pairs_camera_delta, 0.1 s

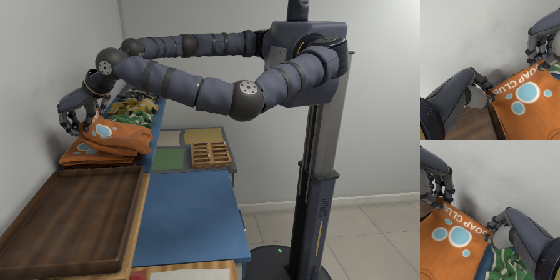R -356 -92 915, -7 98 20, -98 -2 -21, 4, tips 16 38 124, 22 57 126, 4 57 125, -13 51 122, -27 53 109. L -345 -34 784, -10 81 58, 99 10 3, 4, tips 16 -40 124, 21 -58 126, 4 -58 125, -12 -51 121, -28 -52 109. Base. Camera 1556, -2 -91 -41

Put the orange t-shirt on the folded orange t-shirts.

R: position x=-14 y=+13 z=+4 rotation rx=-0.2 ry=-0.8 rz=+1.9 grip=-4 thumb thumb_x=+1 thumb_y=+13 thumb_z=-5 index index_x=-1 index_y=-10 index_z=-4 middle middle_x=+0 middle_y=-4 middle_z=-2 ring ring_x=+0 ring_y=+0 ring_z=+0 little little_x=+0 little_y=+1 little_z=+0 | L: position x=-14 y=+14 z=+4 rotation rx=-0.2 ry=-0.8 rz=+1.9 grip=-4 thumb thumb_x=+1 thumb_y=-14 thumb_z=-5 index index_x=+0 index_y=+11 index_z=-4 middle middle_x=+0 middle_y=+5 middle_z=-2 ring ring_x=+0 ring_y=+0 ring_z=+0 little little_x=+0 little_y=-1 little_z=+0 | base forward=+0 left=+0 turn_left=+0.0
